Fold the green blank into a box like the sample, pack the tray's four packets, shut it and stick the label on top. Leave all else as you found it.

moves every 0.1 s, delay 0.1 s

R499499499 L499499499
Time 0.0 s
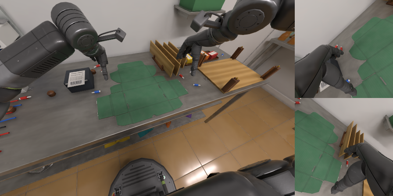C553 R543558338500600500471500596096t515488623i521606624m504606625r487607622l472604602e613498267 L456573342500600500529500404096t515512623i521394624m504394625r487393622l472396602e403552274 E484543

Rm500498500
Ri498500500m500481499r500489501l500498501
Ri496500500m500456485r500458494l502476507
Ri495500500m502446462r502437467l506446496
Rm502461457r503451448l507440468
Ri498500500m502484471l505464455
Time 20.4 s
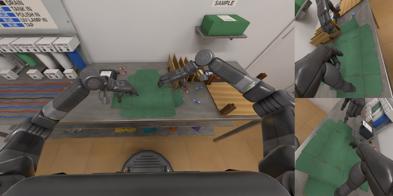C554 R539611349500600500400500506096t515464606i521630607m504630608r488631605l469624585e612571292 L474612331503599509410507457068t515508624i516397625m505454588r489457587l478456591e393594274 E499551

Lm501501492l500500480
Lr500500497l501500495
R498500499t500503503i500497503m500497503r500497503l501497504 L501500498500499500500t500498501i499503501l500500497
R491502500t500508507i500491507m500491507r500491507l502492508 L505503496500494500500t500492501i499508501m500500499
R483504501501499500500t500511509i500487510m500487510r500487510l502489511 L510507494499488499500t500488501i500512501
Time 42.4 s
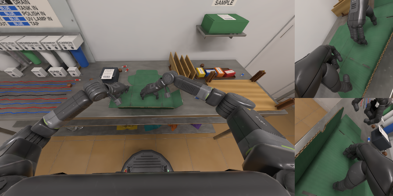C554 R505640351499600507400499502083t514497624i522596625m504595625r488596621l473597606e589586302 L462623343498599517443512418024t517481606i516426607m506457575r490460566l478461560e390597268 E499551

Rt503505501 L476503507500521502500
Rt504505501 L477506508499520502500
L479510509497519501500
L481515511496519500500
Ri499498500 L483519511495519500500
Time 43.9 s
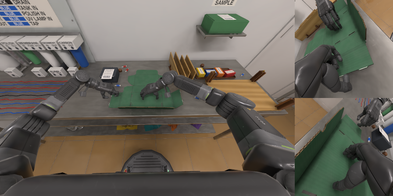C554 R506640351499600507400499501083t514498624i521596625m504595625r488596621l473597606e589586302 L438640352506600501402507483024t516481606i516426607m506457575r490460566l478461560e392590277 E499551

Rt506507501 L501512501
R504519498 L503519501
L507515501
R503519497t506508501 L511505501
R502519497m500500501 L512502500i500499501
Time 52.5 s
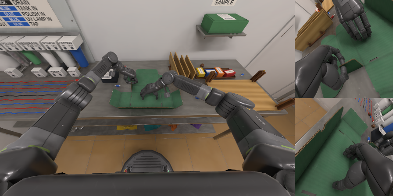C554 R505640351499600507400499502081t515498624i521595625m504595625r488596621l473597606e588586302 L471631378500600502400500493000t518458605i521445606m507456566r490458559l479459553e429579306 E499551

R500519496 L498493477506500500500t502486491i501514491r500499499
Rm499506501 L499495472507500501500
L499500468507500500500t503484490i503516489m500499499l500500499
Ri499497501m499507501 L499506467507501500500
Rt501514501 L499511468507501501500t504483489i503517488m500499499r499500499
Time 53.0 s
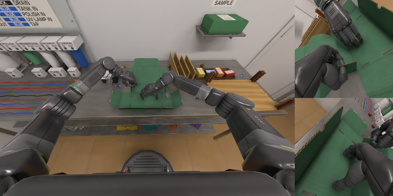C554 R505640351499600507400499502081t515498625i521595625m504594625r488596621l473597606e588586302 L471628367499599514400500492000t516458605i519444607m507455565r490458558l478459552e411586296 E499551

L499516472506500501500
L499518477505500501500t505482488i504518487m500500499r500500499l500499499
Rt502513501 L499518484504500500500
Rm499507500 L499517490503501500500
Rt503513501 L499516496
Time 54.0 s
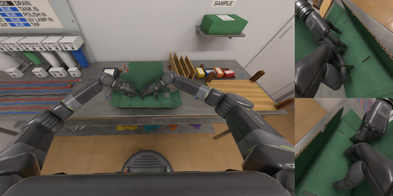C554 R505640352499600507400499502084t514498624i520595625m503601625r488596621l473597606e588586303 L472636355499596526400501493000t518459604i519444606m507455563r490457556l478458551e400594285 E499551

Rm501497500
Rm501496500
Rt505513501i502498500m501495500
Rm501495500 L497512505
L497514505i504518489
R502509494i502498501m500495500 L497515504
R503495490
R506478487t505512501
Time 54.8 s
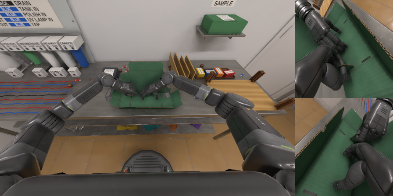C554 R505640351500600507400500502079t514501625i521595625m504595625r488596621l473597606e588586303 L472636355499596527400501493000t518459604i519445606m507455562r490457556l478458551e400594284 E499551

R510459486499501501500t503505501i500498501r500498500l500499501
R516457489499505502500t498494500i499500500m500500501
R520467494498509503500t497492499i499499499m500499500r500497500l500498501e527484491
R523480499498514504500t497493499
R524488503497518505500i499500500l500499501
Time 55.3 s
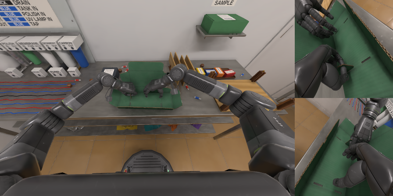C554 R512624345498600505401497510073t516504625i522592625m504592625r488593621l473594607e599580299 L472636355499596527400501493000t518460605i519445606m507454561r490457556l478458551e400594283 E499551

R525493504496520505500t499501500i499498500m500499500r500498500
R526494505496520505500t499499500i500499500r500499500l500501500
R525493505497520505500t500501500r500497500l500499501
R525494505497520505500t500511500i500495500m500496500r500497500l500497501
R525493505497520505500t500502500i500497500l500498501
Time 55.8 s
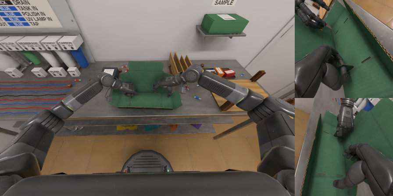C554 R524619347490599502410490543073t515503625i521590625m504591625r488590621l473592608e611578291 L471636355499596527400501493000t518460605i519445606m507454561r490457556l478458551e400594283 E499551

R525493505497520505500t500502500i500497500m500498500r500497500l500497501
R524494505497520505500t500510499i500492500m500495500
R524495506497520505500t500501499i500498500m500498500r500498500
R522497508498520505500i500501500
R521499512499520504500t500495500
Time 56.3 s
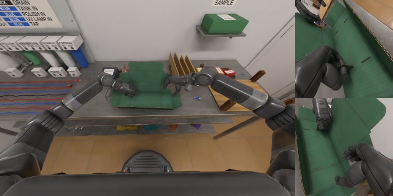C554 R537616349482598502432486572058t515511624i521583625m505585625r488587621l473589609e620576281 L471636355499596527400501493000t518460605i519445606m507454561r490457556l478458551e400594283 E499551

R518503516500520504500
R516505520502520504500r499500500
R515507522502521504500m499500500
R515508522502521504500
R513509521502520504500
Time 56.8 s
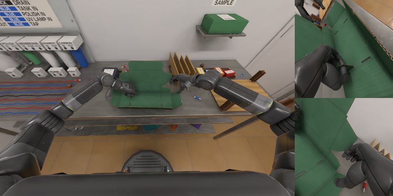C554 R545618358476597511462480590063t515508624i521585625m504586625r487586621l473589609e623577277 L471636355499596527400501493000t518460605i519445606m507454561r490457556l478458551e400594283 E499551

R511511519501519503500e495510501
R501520515497514501500
R489532508493507500500
R482535500491502499500
R483529495492500498500
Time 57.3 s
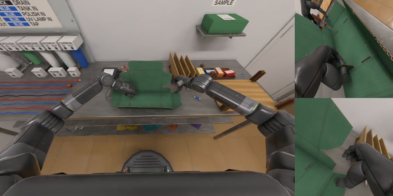C554 R546628364476596512485484597063t515508624i521586625m504586625r487586621l473589609e619584279 L471636355499596527400501493000t518460605i519445606m507454561r490457556l478458551e400594283 E499551

R488517491
R493509488
R495503483
R494499478
R489496475499501498500
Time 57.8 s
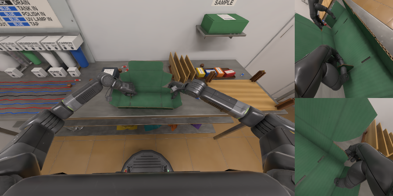C554 R542634358478597507484489598063t515508624i521586625m504586625r487586621l473589609e616588279 L471636355499596527400501493000t518460605i519445606m507454561r490457556l478458551e400594283 E499551

R481494475500503496500i500499500
R472493479500505494500
R466494483500506492500i501498500e476513519
R464495491501506492500i501498500e468513526
R462497498501506492500e461513528
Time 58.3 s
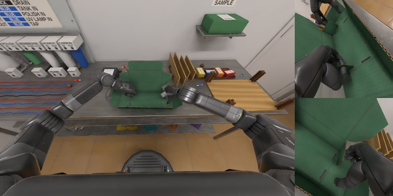C554 R531632347487599509491490599063t515508624i521586625m504586625r487586621l473589609e612592281 L471636355499596527400501493000t518460605i519445606m507455561r490457556l478458551e400594283 E499551

R465499506500506492500
R467499513500505492500
R473499516500502495500
R476499516500499498500i505500501
R493491503i506500501 L502510496499501501500
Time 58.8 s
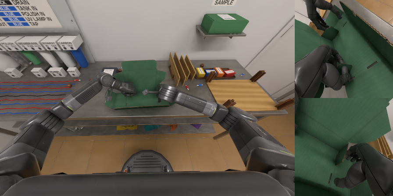C554 R520632351500599510501490599062t515508624i517585625m504586625r487586621l473589609e594597292 L470637355499596526400501492000t522460605i519444608m507455562r490457556l478458551e400594283 E499551

R511481486501497500500 L503509496
R526473472503497500500
R535474466505499499500i502500500
R538482463507500499500i499500499e542488473
R536491462508500500500i498501499
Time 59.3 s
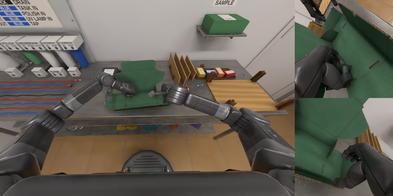C554 R529622342500599516499484599062t515508624i523585626m504586625r487586621l473589609e602594288 L471637355498596526400500492000t523460605i519444608m507455562r490457556l478458551e401594283 E499551

R529507469511500500500
R518521482515500500500
R510531494518500499500
R506533501518500499500
R503525510513499500500
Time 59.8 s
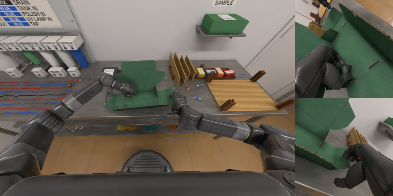C554 R539629332500592539500461592063t515508624i521586625m504586625r487586621l473589609e616595272 L471637355498596526400500492000t523460605i519444608m507455562r490457556l478458551e401594283 E499551

R501513519507499500500
R499500525e495499511
R496493526e493497516
R490486524e488498520
R482480522
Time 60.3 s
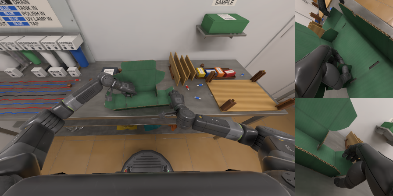C554 R539632342500588547499453588063t515508624i521586625m504586625r487586621l473589609e615597271 L471637355498596526400500492000t523460605i519444608m507455562r490457556l478458551e401594283 E499551

R475480519
R470485516
R469493510
R468497503t502502500e471510517
R472499494e476509512
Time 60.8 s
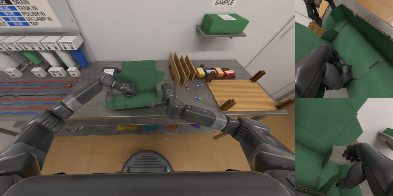C554 R526626350500588547499453588063t514507624i521586625m504586625r487586621l473589609e604600282 L471637355498596526400500492000t523460605i519444608m507455562r490457556l478458551e401594283 E499551

R477500487 Lt498480487i504518486
R486501487
hold
Rt502499500
hold
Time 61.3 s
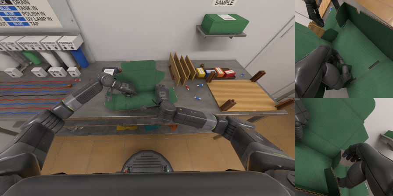C554 R518625345499588547499453588061t514509624i521586625m504586625r487586621l473589609e596603285 L471637355498596526400500492000t523460605i519444608m507455562r490457556l478458551e401594283 E499551

Rt502499500
hold
Rt502499500
R501500501
R501501502t502498500
Rt501498501
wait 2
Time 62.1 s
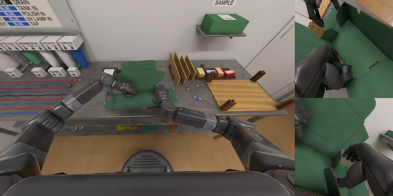C554 R518626346499588547499453588063t516508624i521586625m504586625r487586621l473589609e596603285 L471637355498596526400500492000t523460605i519444608m507455562r490457556l478458551e401594283 E499551

Rt501500500
R499500500
R495501498
R496499499498500500500t500500499
R510487508491500500500
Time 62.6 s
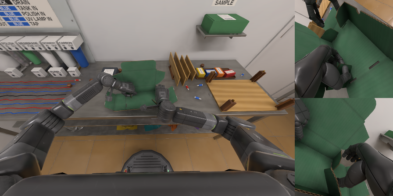C554 R517626346499588547499453588063t516507625i521586625m504586625r487586621l473589609e595604285 L471637355498596526400500492000t523460605i519444608m507455562r490457556l478458551e401594283 E499551

R526475516484500500500t500501499i500498500m500498500r500498500l500497500
R533474512480499500500t500503500i500497500m500499500e523468511
R529482502481497500500t500509500i500494500m500497500r500498500
R520490497487497500500t500514500i500492500m500496500
R511495496492498500500t499499500i500501500m500499500
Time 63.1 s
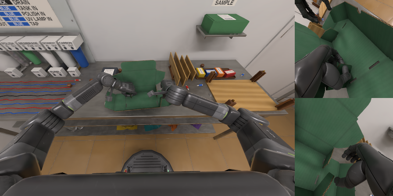C554 R527618349499597524497476597057t516511624i521582625m504584625r487584621l473585609e602594289 L471637355498596526400500492000t523460605i519444608m507455562r490457556l478458551e401594283 E499551

hold
hold
hold
hold
R507508510506496500500t500497500i500502500m500503500r500502500l500502500 L501511498
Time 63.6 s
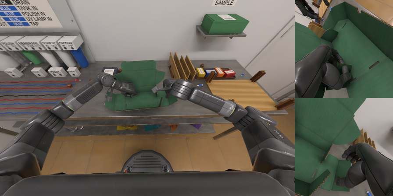C554 R530617347499598517495483598057t515511624i521583625m504583625r487584621l473586609e604591288 L471637355498596526400500492000t523460605i519444608m507455562r490457556l478458551e401594283 E499551

R512517518512493501500 L501513498
R511524513517494501500l500502500 L501514497
R502525503519497502500
R494521498517498502500
R489513498512499502500
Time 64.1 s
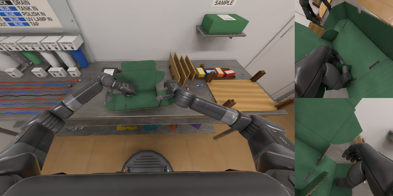C554 R532625353496593537489463592062t514508624i521585625m504586625r487586621l473588609e609596280 L471637356498596527400501492000t523460605i519444608m507454562r490457556l478458551e400594283 E499551

R486504500506500501500
R483499501
R477494505e481505515
R471493507e475506520
R468495504e472508518
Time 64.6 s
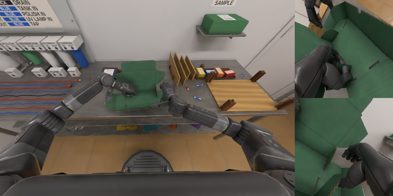C554 R525627353494588547489453588062t514508624i521585625m504586625r487586621l473588609e604602279 L471637356498596527400501492000t523460605i519444608m507454562r490457556l478458551e401594283 E499551

R469499497t501500500e473510512
R475499490
R481500486
R486502487
R491501495499500500500
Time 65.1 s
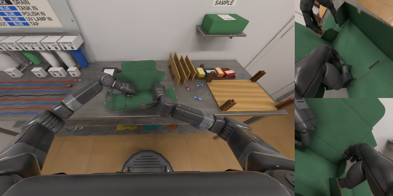C554 R511625350494588547489453588062t515508624i521585625m504586625r487586621l473588609e593606284 L471637356499596527400501492000t523460605i519444608m507454561r490457556l478458551e401594283 E499551

R506489510492500499500
R523475521485500498500t501502500i500498500m500498500r500498500l500498500
R532472518480499498500t500506500i500497500m500499500
R530481506480497498500t500510500i500495500m500498500l500498500e520471513
R521490499486497498500t500500501i500500501
